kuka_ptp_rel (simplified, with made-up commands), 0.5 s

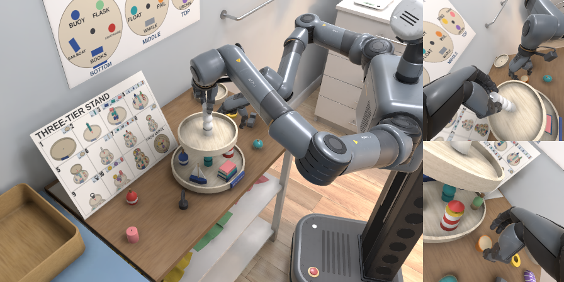R joints 76 57 -81 125 45 -78 92, 545 -40 72, 1 0 -100, 100 0 1, 49, tips 17 14 124, 26 79 125, 6 80 124, -13 40 67. L joints 95 70 -69 95 122 -68 -23, 597 123 269, 0 1 -100, -35 94 1, 22, tips 17 -27 124, 25 -65 125, 6 -66 125, -13 -42 57. Torso joints 542. Base. Camera 393 1018 970, 16 -72 -68, -98 -21 0

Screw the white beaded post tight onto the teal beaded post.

R: PTP_REL {A1 0.06, A2 -0.04, A3 0.02, A4 0.09, A5 0.01, A6 -0.14, A7 0.07}
R: GRIP(48.7)
L: PTP_REL {A1 -0.01, A2 1.53, A3 -0.32, A4 2.67, A5 -2.10, A6 2.31, A7 4.80}
L: GRIP(28.0)
L: SET_thumb({thumb_x -0.6, thumb_y 18.4, thumb_z 4.5})
L: SET_index({index_x 0.6, index_y -11.1, index_z 2.7})
L: SET_middle({middle_x 0.0, middle_y -11.0, middle_z 3.2})
